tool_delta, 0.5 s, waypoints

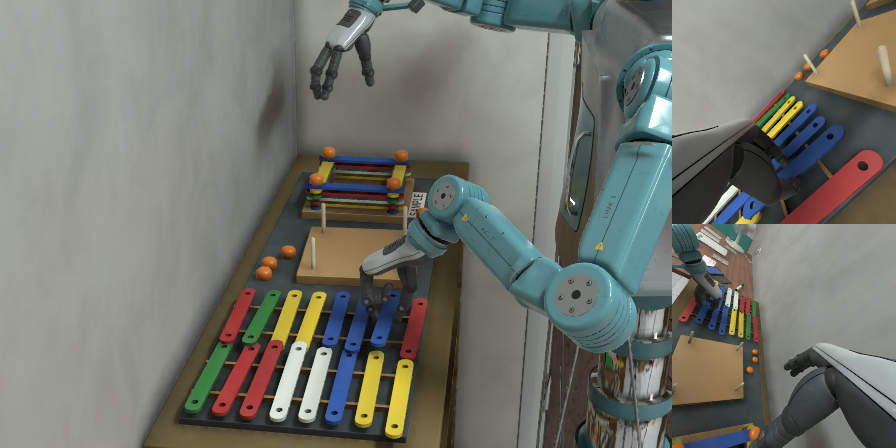R 15 552 1841, -1 100 0, -74 0 -68, 96, tips 15 -12 123, 21 106 124, 4 106 125. L 72 789 1422, 0 100 -5, 99 -1 -17, 8, tips 15 -31 124, 15 -63 125, 6 -44 70. Base. Camera 834, 0 41 91, 100 1 0

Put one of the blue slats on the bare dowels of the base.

R500500500500500499500 L589442457500502497492t501485495i502514496m500500495 B500500500
